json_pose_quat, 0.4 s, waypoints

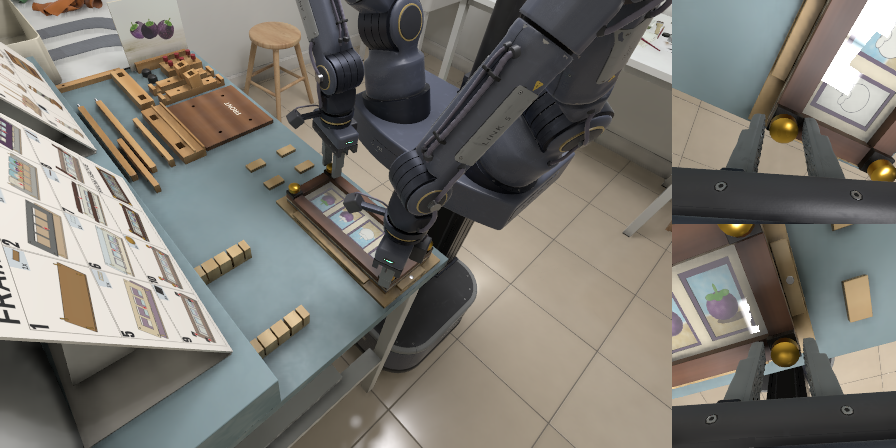R 286 -117 60, 0 0 -100, -22 -98 0, 33. L 391 157 60, 0 0 -100, -93 -37 0, 33. Base. Camera 742 344 634, -47 -44 -77, -74 67 7
{"right": {"position": [0.286, -0.117, 0.060], "rotation": [0.000, -0.994, 0.109, 0.001], "gripper": 0.033}, "left": {"position": [0.391, 0.157, 0.060], "rotation": [0.001, 0.826, -0.563, 0.003], "gripper": 0.033}, "base": [0.000, 0.000, 0.000]}

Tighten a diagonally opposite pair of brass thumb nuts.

{"right": {"position": [0.285, -0.118, 0.060], "rotation": [0.001, -0.991, -0.136, -0.002], "gripper": 0.013}, "left": {"rotation": [0.000, 0.939, -0.345, 0.002], "gripper": 0.013}}
